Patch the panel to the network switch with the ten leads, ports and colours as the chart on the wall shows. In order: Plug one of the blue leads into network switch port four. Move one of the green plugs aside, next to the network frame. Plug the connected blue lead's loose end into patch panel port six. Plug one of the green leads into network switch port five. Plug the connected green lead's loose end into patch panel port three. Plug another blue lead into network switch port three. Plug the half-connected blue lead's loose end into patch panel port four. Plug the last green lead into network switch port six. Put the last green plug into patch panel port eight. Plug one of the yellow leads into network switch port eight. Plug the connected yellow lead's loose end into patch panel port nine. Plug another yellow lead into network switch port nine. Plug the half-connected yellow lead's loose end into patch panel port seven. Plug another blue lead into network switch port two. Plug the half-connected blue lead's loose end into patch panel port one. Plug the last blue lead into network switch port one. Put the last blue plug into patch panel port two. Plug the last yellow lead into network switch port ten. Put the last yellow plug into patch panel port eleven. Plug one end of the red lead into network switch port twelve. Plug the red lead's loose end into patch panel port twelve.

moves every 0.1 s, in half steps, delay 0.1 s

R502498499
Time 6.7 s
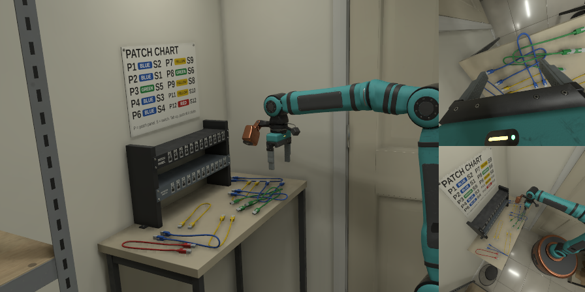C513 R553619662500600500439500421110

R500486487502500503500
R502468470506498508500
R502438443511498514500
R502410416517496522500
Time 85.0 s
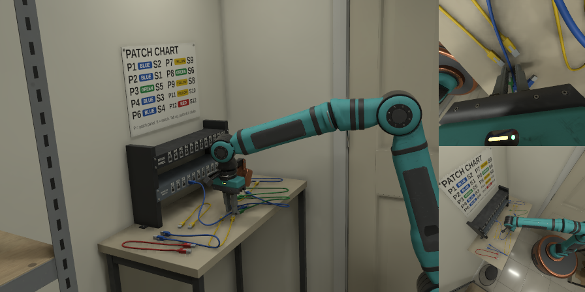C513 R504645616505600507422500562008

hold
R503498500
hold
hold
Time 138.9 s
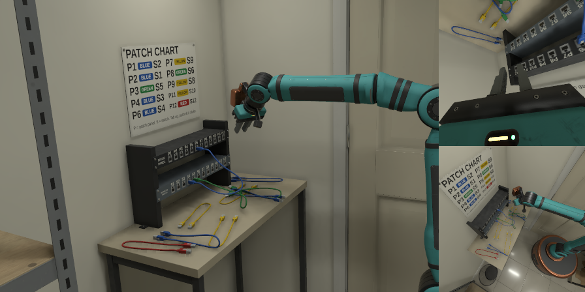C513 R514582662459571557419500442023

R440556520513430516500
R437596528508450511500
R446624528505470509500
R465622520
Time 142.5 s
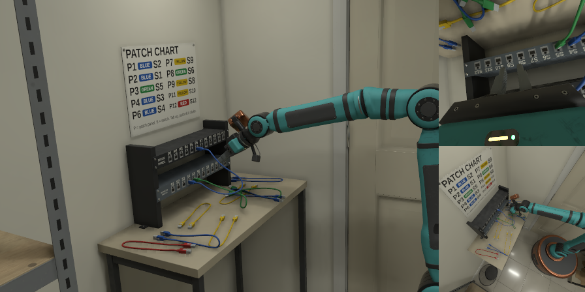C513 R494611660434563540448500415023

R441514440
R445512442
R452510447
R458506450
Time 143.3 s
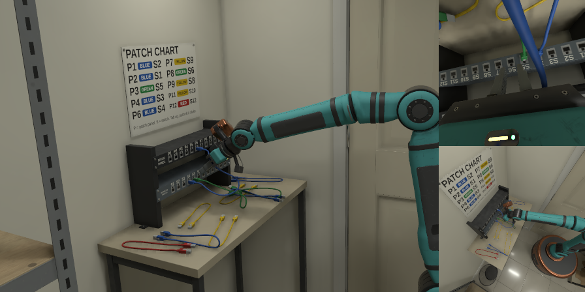C513 R479615644434563540448500415023

R481500472
hold
hold
hold
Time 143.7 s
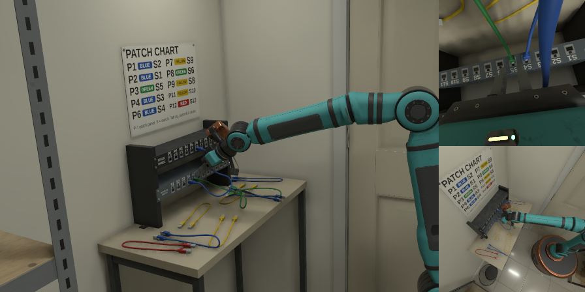C513 R476615640434563540448500415022

hold
hold
R502498500
R500502500
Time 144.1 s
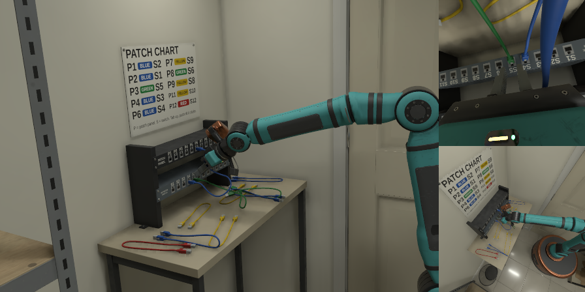C513 R475615639434563540448500415022

R498506502
R496510502
R496512502
R496512502
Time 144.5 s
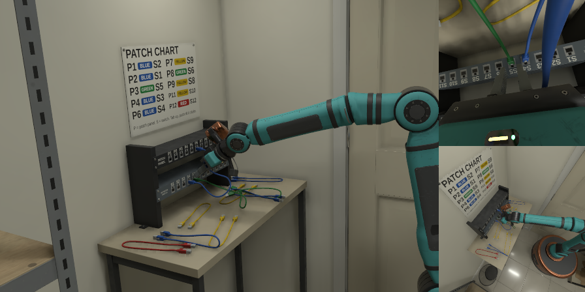C513 R475616640434563540448500415022

R498510502
R498510504
R498510504
R496512502
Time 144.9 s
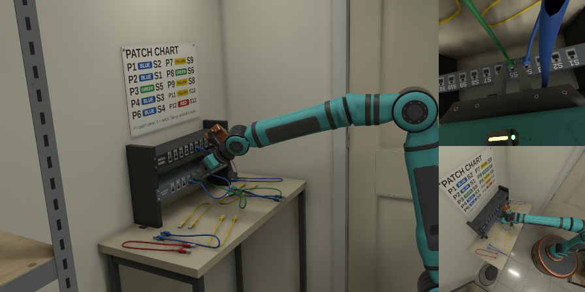C513 R474619640434563540448500415023

R496512502
R494512503
R496510502
hold
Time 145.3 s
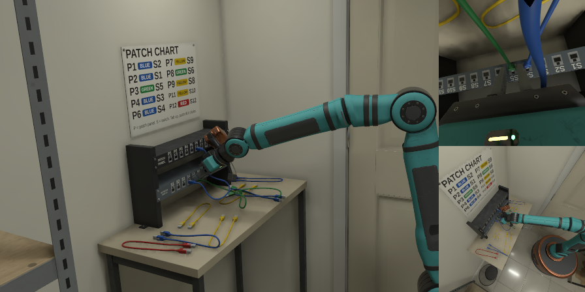C513 R473621641434563540448500415023

hold
hold
hold
R500500500500500500477
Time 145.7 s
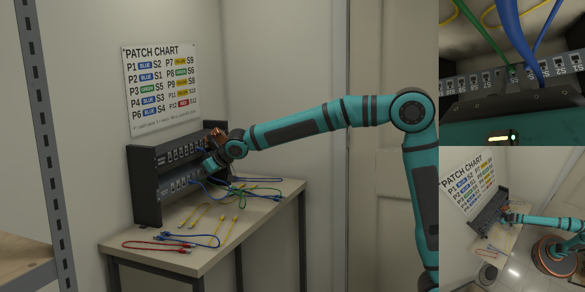C513 R473621641434563540448500415023

hold
hold
hold
hold
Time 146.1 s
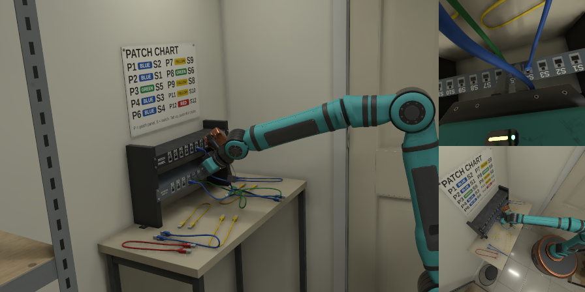C513 R473621641433563540448500415013

hold
R504500500
R506500497
R511500495
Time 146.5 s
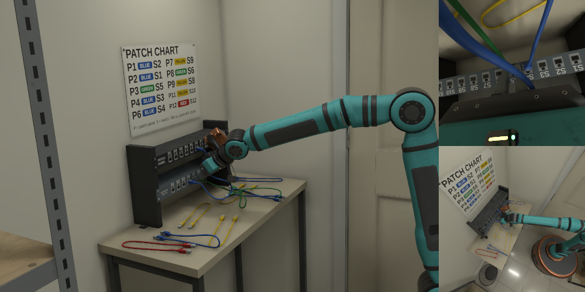C513 R473621641433563541448500415013

R517500492
R523500487
R527498485
R527498485
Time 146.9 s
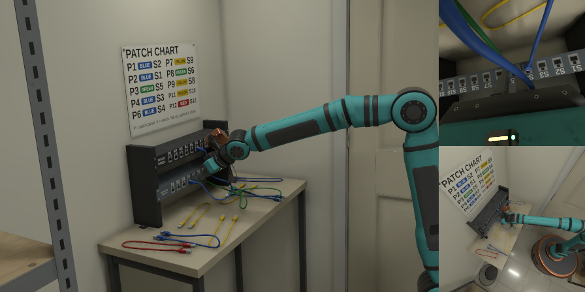C513 R475621640433562540448500414013

R523498487
R517498490
R512498495
hold
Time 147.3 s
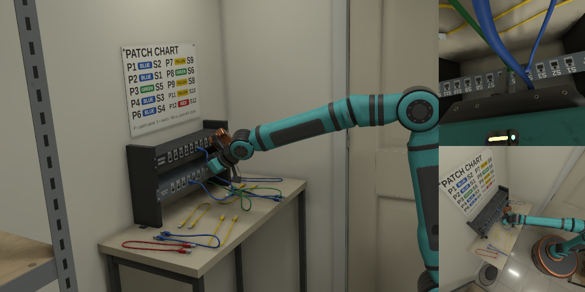C513 R478622638434563540448499415013

hold
hold
R506476499502500500500
R512458503
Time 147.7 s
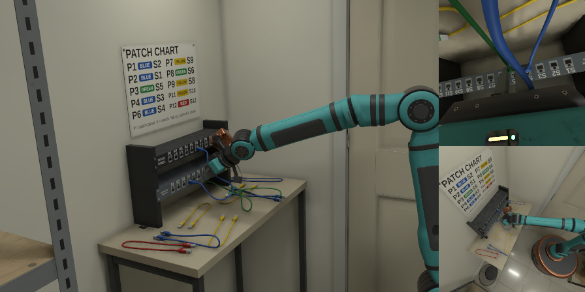C513 R478622638434563540448500415013

R533450525
R554456554
R572468580
R581474594
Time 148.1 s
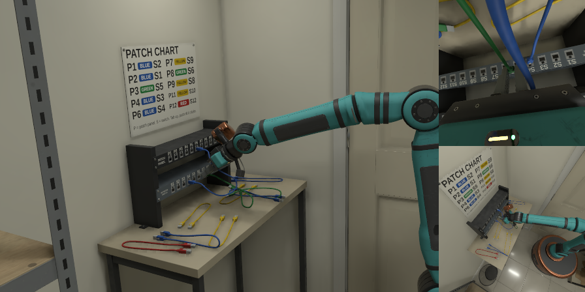C513 R483615642434563541448500415013

R584462589
R583442576
R572414549
R559392522
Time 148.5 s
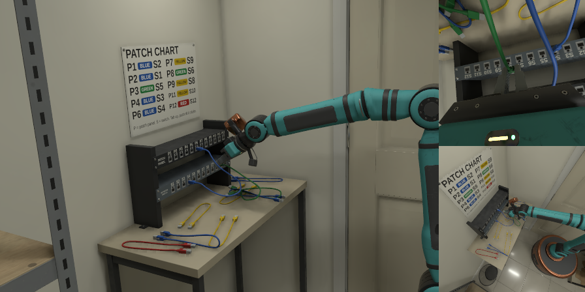C513 R496609656434563540448500414013

R548378501
R539376488
R532388484
R526408485
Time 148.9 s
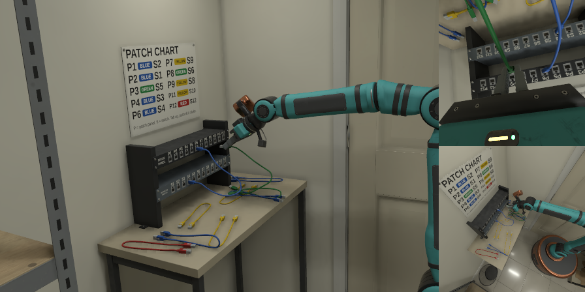C513 R503591657434563541448500415013

R517440490
hold
hold
hold
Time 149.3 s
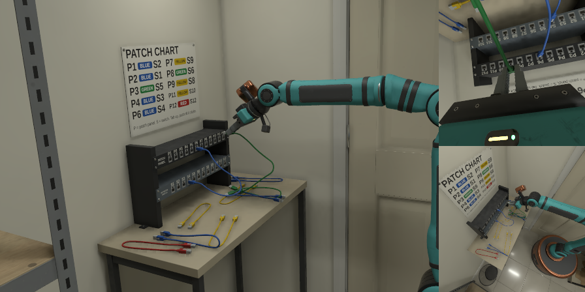C513 R506582655434563541448500415013

hold
hold
hold
hold
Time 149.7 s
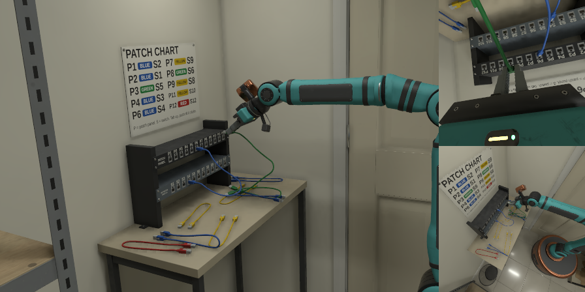C513 R506582655434563541448500415013

E506500
E527500
E558500
E593500
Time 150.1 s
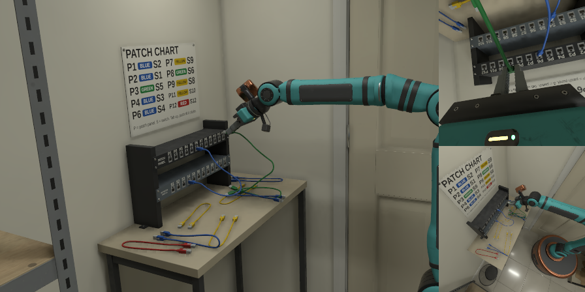C513 R506582655434563541448500415013

E621500
E637500
E640500
E628500
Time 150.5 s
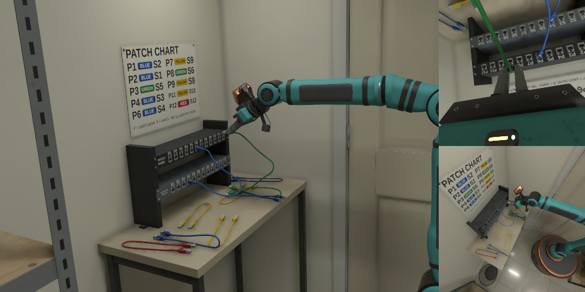C513 R506582655434563541448500415013

E603500
E567500
hold
hold
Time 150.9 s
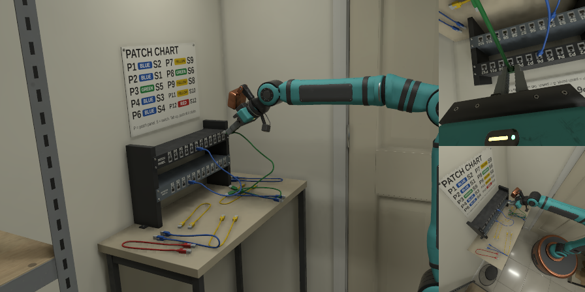C513 R506582655434563541448500415013

hold
hold
hold
hold
R504472502
